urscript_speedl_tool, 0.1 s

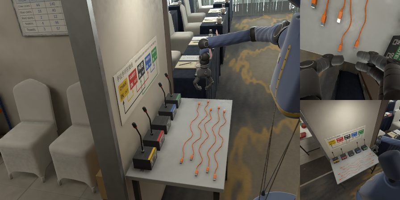R 327 965 2022, -7 99 -8, -100 -7 4, 28, tips 0 -26 159, 15 25 160, -15 25 160. Base. Camera 1085, -5 45 89, 99 10 0

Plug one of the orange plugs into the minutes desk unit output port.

speedl(in_tool([0.032, 0.031, 0.081, 0.17, -0.13, 0.04]), a=5)
rq_move(207)
set_thumb([0.000, 0.000, 0.000])
set_index([0.000, 0.000, 0.000])
set_middle([0.000, 0.000, 0.000])
set_base([0.000, 0.000, 0.00])
